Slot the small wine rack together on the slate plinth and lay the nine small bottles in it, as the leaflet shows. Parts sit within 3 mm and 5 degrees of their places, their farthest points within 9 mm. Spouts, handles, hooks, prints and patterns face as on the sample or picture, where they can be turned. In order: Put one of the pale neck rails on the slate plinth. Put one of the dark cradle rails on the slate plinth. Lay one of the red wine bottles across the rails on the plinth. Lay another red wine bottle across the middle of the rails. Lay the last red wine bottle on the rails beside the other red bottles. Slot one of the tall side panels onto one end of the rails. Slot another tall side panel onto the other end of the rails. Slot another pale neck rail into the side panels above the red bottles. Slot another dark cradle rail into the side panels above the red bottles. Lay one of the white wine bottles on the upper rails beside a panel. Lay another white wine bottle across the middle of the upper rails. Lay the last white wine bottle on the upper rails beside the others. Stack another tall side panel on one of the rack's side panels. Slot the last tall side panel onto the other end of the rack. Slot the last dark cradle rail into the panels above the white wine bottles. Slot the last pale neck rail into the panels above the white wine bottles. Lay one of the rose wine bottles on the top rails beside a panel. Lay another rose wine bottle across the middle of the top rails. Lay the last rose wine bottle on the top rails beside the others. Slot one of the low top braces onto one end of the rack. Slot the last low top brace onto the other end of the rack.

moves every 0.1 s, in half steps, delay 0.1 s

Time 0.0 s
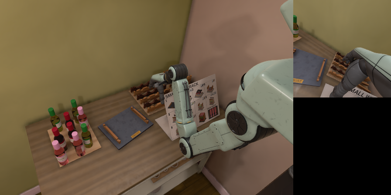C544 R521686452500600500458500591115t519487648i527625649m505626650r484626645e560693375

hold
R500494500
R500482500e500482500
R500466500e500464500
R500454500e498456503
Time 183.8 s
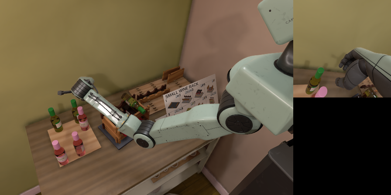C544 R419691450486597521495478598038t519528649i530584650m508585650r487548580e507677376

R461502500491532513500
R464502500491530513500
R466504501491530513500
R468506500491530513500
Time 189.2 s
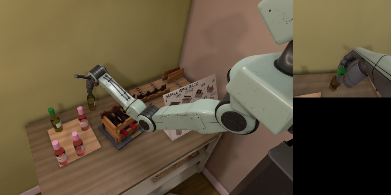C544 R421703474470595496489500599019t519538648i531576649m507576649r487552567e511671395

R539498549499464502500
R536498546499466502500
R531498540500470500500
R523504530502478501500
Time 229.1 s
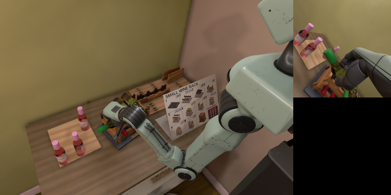C544 R467692406503594534421482558039t521527649i530586650m508585650r486552567e551702354

R494496523507470483500
R494498523507470483500
R497500522507470483500
R497500522507470483500
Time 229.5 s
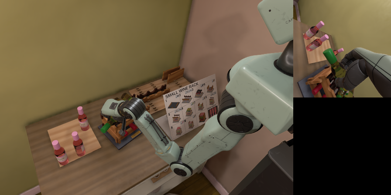C544 R466692411507591540408491537039t521527649i530586650m508585650r486552567e548701357

R496500524507470483500
R496500524506470485500
R497500522507468486500t501534490i499484496
R497502522507468486500
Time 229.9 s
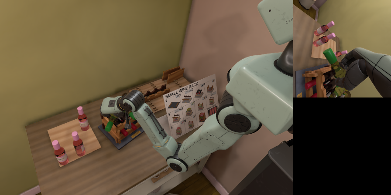C544 R465693417509588546401502514039t521527649i530586650m508585650r486552567e545700362

R497502522507470486500
R497502522507470486500
R498504521507468486500
R500502522507468486500
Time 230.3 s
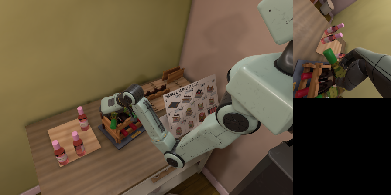C544 R464694423506584553402514490039t521527649i531586650m509585650r486552567e542699366

R500502522507468486500
R498504521506468487500
R499504519506468487500
R501506520507468486500
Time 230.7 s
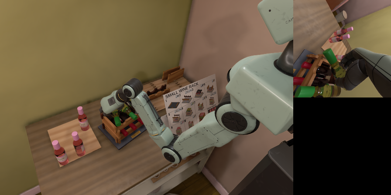C544 R464695428501581558409525466039t521527649i531586650m509585650r486552567e540697370

R499506519506468487500
R500506517506470487500
R501506513506470487500
R502508508505474489500
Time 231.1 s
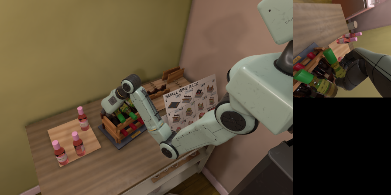C544 R463697432494578562423537447039t520527649i531586650m509585650r486552567e537695375

R501518506505482493500
R501528503502490497500
R502528501
R501522498
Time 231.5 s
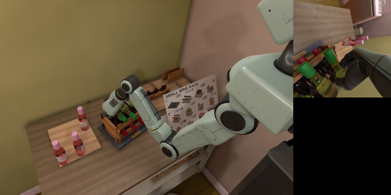C544 R463703434490577563432541439039t520527649i531586650m509586650r486552567e538695375

R501512498
hold
R501498498
hold
hold
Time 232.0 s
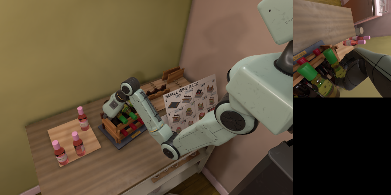C544 R463706434490577563432541439039t520527649i531586650m509586650r486552567e539696374

hold
R501506498498496499500
R501514498498494499500
R500514500498496499500
R500512500500498500500
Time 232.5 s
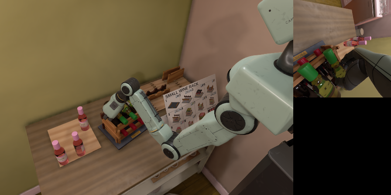C544 R463708434489578562434541437039t520527649i531586650m509586650r486552567e540696374

R501510498
R501508498
R501504498
R501504498
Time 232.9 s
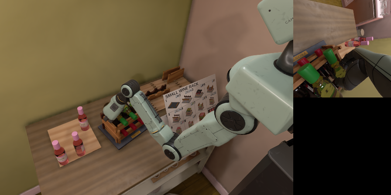C544 R463711434489578562435541436039t520527649i531586650m509586650r486552567e541697373

hold
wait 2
R499502502
R498504503t501525493i499488497m499488496
Rt500509498i500496499m500496499
